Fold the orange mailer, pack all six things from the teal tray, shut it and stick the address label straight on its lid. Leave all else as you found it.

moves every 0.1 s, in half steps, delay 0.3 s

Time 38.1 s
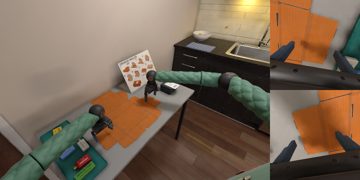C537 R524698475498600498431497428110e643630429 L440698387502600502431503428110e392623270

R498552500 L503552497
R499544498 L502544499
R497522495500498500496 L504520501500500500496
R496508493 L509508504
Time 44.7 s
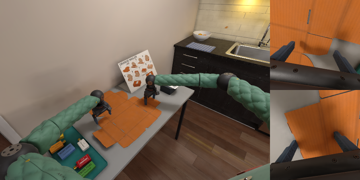C537 R523707474498600499431498428102e640630429 L433699422502600502431503427108e400612302

R500508494522500479500e456482503
R498504493530500472500
R496498491535500468506
R495496488540500463500
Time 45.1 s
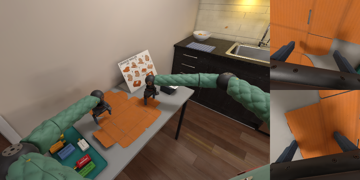C537 R522706474502600503431504428101e638628430 L433699422502600502431503427108e400612302

R495494488543498459506
R493496486541498459506
R495500486536498464506e409484492 L502496499
R498504491523498475506e432496491
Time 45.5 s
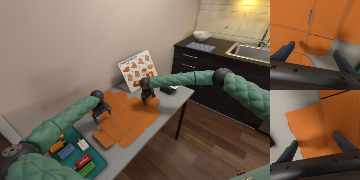C537 R521702473524593527435536433098e626620431 L432699422502600502431503427108e400612302

R503508495512498486500e463510493
R510502500e478508497
R513496505498500500517
R518476509477498519500
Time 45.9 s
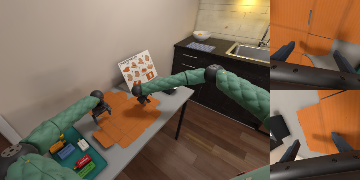C537 R519699471543578545446562443089e615616430 L432700422502600502431503427108e400612302

R519454507458492535518
R514460479455470532500
R504482443460442521500e564508502
R496502419469424509500e539508500
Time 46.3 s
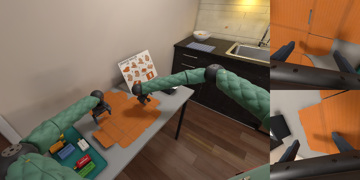C537 R521696473535586536441550437105e627615431 L432700423502600502431503427108e400612302

R491510411477418500497e521508499
R492516407482414500500
R494516410484416500500
R496514408484416500500
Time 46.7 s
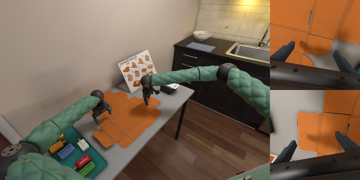C537 R520693460511597521473523406109e639615431 L433699422502600502431503427108e400612301

R497514406482416500500e500514498
R497514404482416500500e494514499
R497512413484422498497e488514499
R498508444490450500500e488514499
